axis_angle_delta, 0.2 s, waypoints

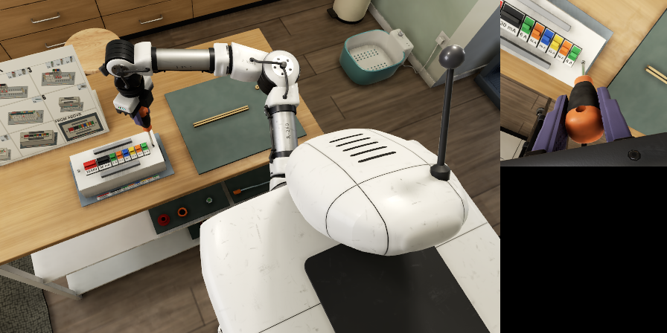R 699 212 240, -2 -2 -100, 71 -70 0, 31. Base. Camera 74 230 1118, 38 -24 -89, -40 -91 8

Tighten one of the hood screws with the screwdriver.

position: 0.1 -0.2 -0.3; rotation: -0.02 -0.01 -1.00 26.5; gripper: 2.1
base: 0.0 0.0 0.0
